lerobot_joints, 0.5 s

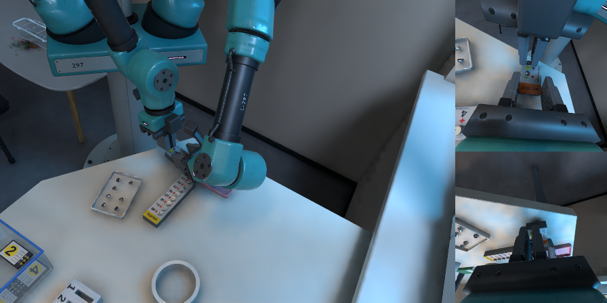R joints -22 50 128 -95 17 83, 523 25 44, 17 10 -98, -53 85 0, 8. L joints -7 66 77 19 85 37, 566 62 32, -73 -43 -52, -51 86 0, 39. Camera 1083 -89 684, -59 30 -75, 31 94 13
{"right_j1.pos": -21.9, "right_j2.pos": 49.6, "right_j3.pos": 127.9, "right_j4.pos": -95.0, "right_j5.pos": 16.7, "right_j6.pos": 82.6, "right_grip.pos": 8, "left_j1.pos": -7.4, "left_j2.pos": 66.2, "left_j3.pos": 76.9, "left_j4.pos": 18.8, "left_j5.pos": 84.8, "left_j6.pos": 37.0, "left_grip.pos": 42}

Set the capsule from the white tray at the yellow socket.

{"right_j1.pos": -23.5, "right_j2.pos": 50.0, "right_j3.pos": 127.0, "right_j4.pos": -85.3, "right_j5.pos": 17.5, "right_j6.pos": 75.6, "right_grip.pos": 0, "left_j1.pos": -7.4, "left_j2.pos": 66.1, "left_j3.pos": 76.9, "left_j4.pos": 18.8, "left_j5.pos": 84.8, "left_j6.pos": 37.0, "left_grip.pos": 37}
